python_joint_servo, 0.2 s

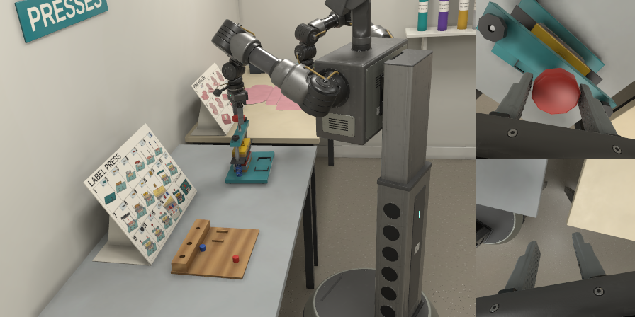R joints 115 45 -118 119 -72 10 111, 461 -316 1001, 0 0 -100, 78 -63 0, 42. L joints 117 0 -128 86 -55 30 -130, 560 60 1016, -1 1 -100, 81 -59 -1, 57. Torso joints 755. Base. Camera -687 1573 1759, 58 -69 -43, -79 -61 -9
right.servo_j([2.008, 0.787, -2.066, 2.085, -1.264, 0.178, 1.934])
right.gripper.move(0.042)
left.servo_j([2.039, 0.005, -2.228, 1.494, -0.956, 0.522, -2.276])
left.gripper.move(0.057)
torso.move(0.755)
base.move(0.000, 0.000, 0.000)

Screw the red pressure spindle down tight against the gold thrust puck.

left.servo_j([2.039, 0.004, -2.229, 1.494, -0.955, 0.522, -2.281])
left.gripper.move(0.064)
